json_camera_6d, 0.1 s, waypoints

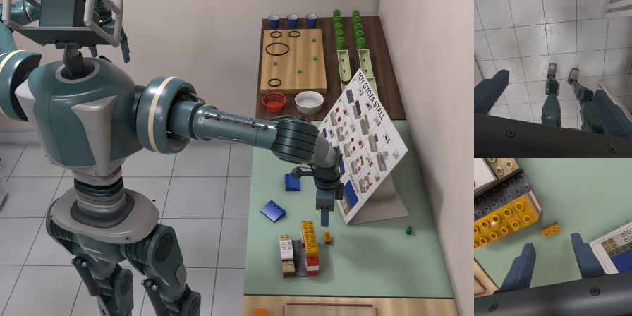R 245 159 1569, 8 76 64, 19 -64 74, 47. L -403 -325 1797, 6 76 65, 92 20 -32, 110. Base. Camera 1257, -6 -75 -65
{"right": {"position": [0.245, 0.159, 1.569], "rotation": [-0.979, -0.065, 0.192, 0.188, -0.645, 0.741], "gripper": 0.047}, "left": {"position": [-0.403, -0.325, 1.797], "rotation": [0.375, -0.623, 0.686, 0.925, 0.202, -0.322], "gripper": 0.110}, "base": [0.000, 0.000, 0.000]}

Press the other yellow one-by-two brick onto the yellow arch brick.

{"right": {"position": [0.262, 0.185, 1.583], "rotation": [-0.998, 0.057, 0.038, -0.008, -0.650, 0.760], "gripper": 0.047}, "left": {"position": [-0.402, -0.325, 1.797], "rotation": [0.375, -0.623, 0.686, 0.925, 0.202, -0.322], "gripper": 0.110}, "base": [0.000, 0.000, 0.000]}
